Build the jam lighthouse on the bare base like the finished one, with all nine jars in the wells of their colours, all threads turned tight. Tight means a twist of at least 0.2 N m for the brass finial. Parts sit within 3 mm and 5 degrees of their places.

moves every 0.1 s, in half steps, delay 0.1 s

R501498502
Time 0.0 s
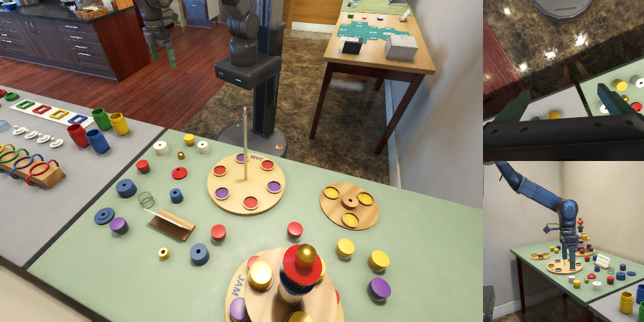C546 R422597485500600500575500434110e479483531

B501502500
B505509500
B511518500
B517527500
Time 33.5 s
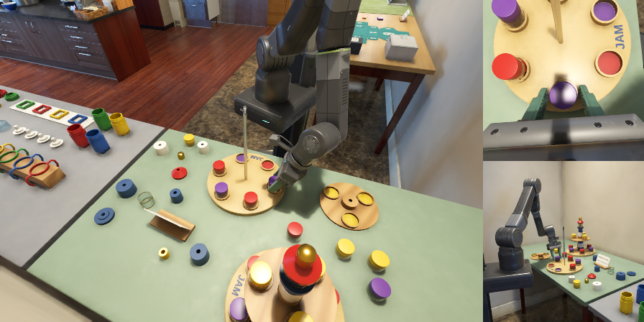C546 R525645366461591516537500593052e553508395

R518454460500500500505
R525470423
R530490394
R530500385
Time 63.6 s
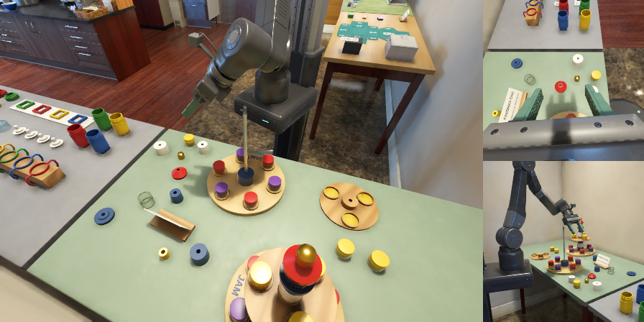C546 R461589388436574522532500595069e522482434

R398538570501518502500
R399536572501516502500
R401538571501514502500
R410554566499514503500
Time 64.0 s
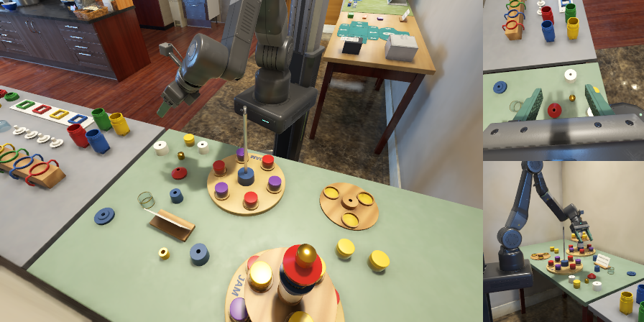C546 R437598404439573530544500590069e509485431

R420574559498514501500
R438594546500510500500
R455608535501508502500
R471612523
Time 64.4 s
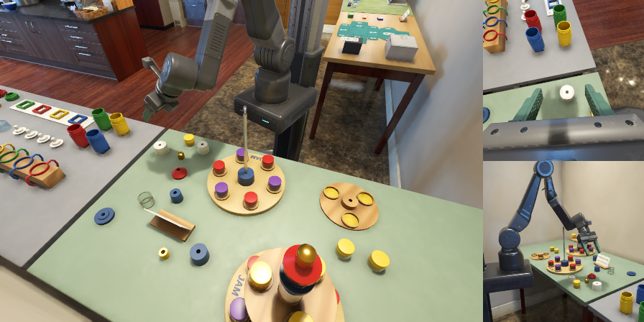C546 R423617414442573535552500586069e490495423

R483608515
R493588508
R498570505
R501550502
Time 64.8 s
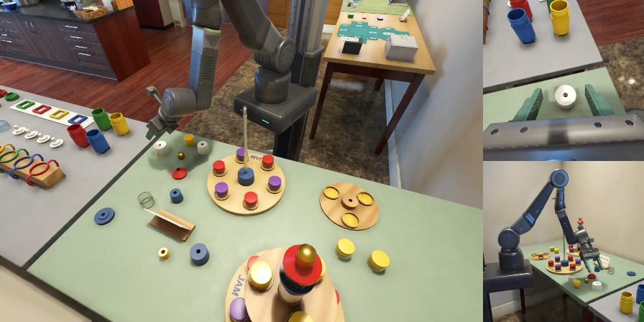C546 R420635416442573536552500585069e477508415

R501538502
R503520501
hold
hold
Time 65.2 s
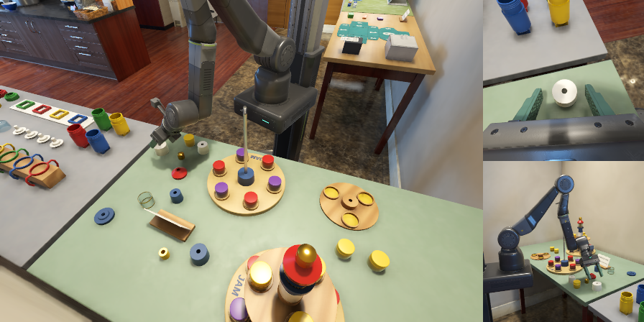C546 R420642416442573536552500585069e473512413

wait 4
R503498501
hold
hold
hold
R494520505
R487542511
